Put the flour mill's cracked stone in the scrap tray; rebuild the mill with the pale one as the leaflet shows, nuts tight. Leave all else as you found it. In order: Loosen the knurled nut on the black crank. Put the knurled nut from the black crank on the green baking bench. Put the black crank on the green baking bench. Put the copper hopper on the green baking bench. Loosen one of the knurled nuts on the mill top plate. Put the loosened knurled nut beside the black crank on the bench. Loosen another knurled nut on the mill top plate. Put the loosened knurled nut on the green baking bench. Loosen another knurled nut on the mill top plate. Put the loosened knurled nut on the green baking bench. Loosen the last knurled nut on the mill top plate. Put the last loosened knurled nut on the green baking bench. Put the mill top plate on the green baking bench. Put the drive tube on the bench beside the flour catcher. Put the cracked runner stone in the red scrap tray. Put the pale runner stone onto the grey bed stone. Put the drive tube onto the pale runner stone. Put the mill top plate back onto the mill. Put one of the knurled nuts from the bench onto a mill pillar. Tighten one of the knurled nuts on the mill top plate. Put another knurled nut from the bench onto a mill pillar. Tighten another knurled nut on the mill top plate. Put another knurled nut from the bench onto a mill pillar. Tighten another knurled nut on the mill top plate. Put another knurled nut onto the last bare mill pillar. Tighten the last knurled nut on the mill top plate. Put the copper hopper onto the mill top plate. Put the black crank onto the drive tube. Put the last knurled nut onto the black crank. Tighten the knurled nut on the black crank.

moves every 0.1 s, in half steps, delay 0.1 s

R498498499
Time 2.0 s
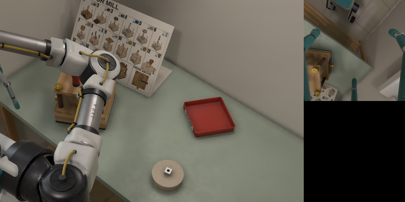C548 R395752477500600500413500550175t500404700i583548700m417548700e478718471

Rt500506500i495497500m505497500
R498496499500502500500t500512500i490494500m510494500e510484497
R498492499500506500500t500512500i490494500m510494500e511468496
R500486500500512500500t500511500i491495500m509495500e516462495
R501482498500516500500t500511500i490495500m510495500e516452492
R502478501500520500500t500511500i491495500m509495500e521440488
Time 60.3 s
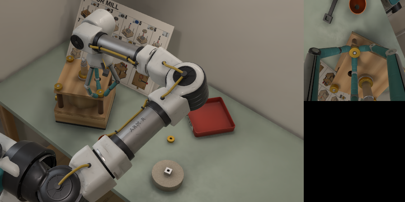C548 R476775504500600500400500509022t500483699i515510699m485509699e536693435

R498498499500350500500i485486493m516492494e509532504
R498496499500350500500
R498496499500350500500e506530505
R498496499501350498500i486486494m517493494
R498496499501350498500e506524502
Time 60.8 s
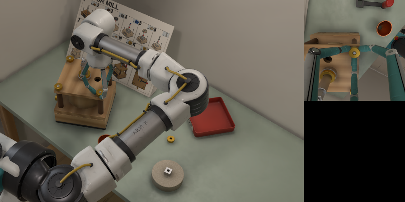C548 R476775504500600500448500415022t500483699i514510699m484509699e537699436

R498498499500350500500
R498496499500358500500e502520504
R498496499500400500500
hold
hold
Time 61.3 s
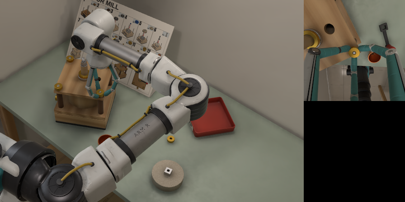C548 R475774504500600500547500412022t500482699i515509699m485508699e538704437

hold
hold
R498498499500498500500t500509497i489491495m512495496
R498498499500506500500t500503499i496497499m504498499
R498496499500546500500t500499500i501500500m499500500
R498496499500596500500t500499500i501501500m499501500e501488496
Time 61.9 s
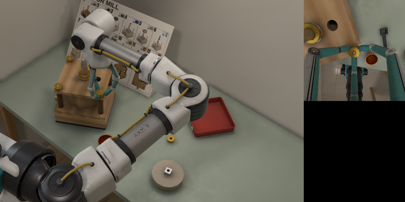C548 R476774504500600500553500415023t500481699i515509699m485508699e538704437

R497498500501630498500t500499500i501501500m499501500
R497498500500644500500t500499500i502502500m498500500e495474496
R497498500500648500500t500498500m498500500
R497496500500650500500
R497498498498650499500e495476496
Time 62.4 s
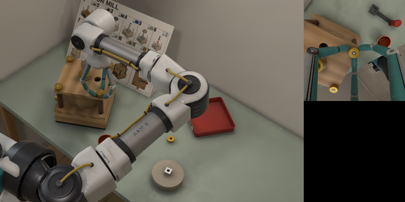C548 R476774504500600500469500405029t500479699i518510699m481510699e538700436

R497498498498650499500i502501500m499501500
R496498499500650500500e491470496
R497498500500650500500t500499500
R497498498500650500500e489464494
R498498499500650500500
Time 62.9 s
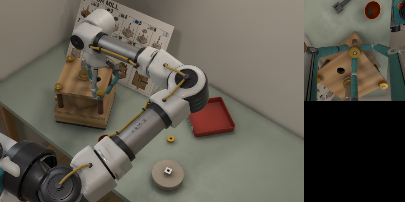C548 R476774504500600500401500487033t500478699i520512699m480511699e536694435

R497498500500648500500e488468496
R497498500500648500500
R497498500500650500500e488466493
R498498499500650500500
R497496498500650500500e481462496
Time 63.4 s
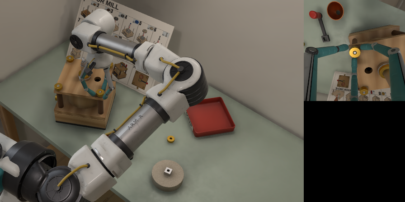C548 R476774504500600500445500584033t500477699i520512699m480511699e533687434

R496498499500648500500
R497498500500650500500e478458493
R498498499500650500500
R497496498500650500500e472452491
R497498498500640500500t500502500i498499500m502499500
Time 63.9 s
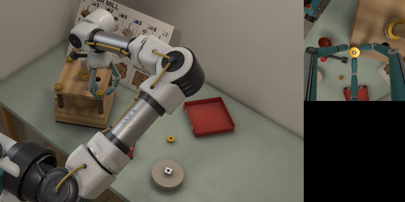C548 R476774504500600500552500586033t500477699i520512699m480511699e529677433

R497498500501600498500t500504500i496498500m504498500
R498498499501546498500t500504500i496498500m504498500
R498498499500470500500t500504500i496498500m504498500
R498498499500408500500i496498499m503498499e523530502
R498498499500370500500t500507497i490494496m509494496
